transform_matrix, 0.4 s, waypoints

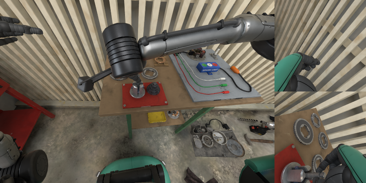R 442 -58 933, 12 -41 -90, 98 20 3, 1, tips 15 35 124, 16 57 126, 6 44 65, -10 42 58, -22 41 52. L 536 260 1079, 75 -57 -34, -60 -80 2, 96, tips 15 12 123, 21 -106 124, 4 -106 125, -13 -107 122, -28 -104 102. Base. Camera 180 -12 1199, 59 -11 -80, -14 -99 3
right matrix: -0.167 0.979 0.115 0.442 0.889 0.200 -0.411 -0.058 -0.426 0.034 -0.904 0.933; gripper: 0.001; thumb: 0.015 0.035 0.124; index: 0.016 0.057 0.126; middle: 0.006 0.044 0.065; ring: -0.010 0.042 0.058; little: -0.022 0.041 0.052
left matrix: 0.284 -0.601 0.748 0.536 -0.188 -0.799 -0.571 0.260 0.940 0.022 -0.340 1.079; gripper: 0.096; thumb: 0.015 0.012 0.123; index: 0.021 -0.106 0.124; middle: 0.004 -0.106 0.125; ring: -0.013 -0.107 0.122; little: -0.028 -0.104 0.102
base: 0.000 0.000 0.000

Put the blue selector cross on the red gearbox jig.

right matrix: -0.167 0.979 0.115 0.441 0.890 0.200 -0.409 -0.058 -0.424 0.034 -0.905 0.915; gripper: 0.000; thumb: 0.016 0.043 0.122; index: 0.017 0.050 0.123; ring: -0.010 0.041 0.058; little: -0.021 0.041 0.052
left matrix: 0.284 -0.601 0.748 0.535 -0.188 -0.799 -0.571 0.260 0.940 0.022 -0.340 1.079
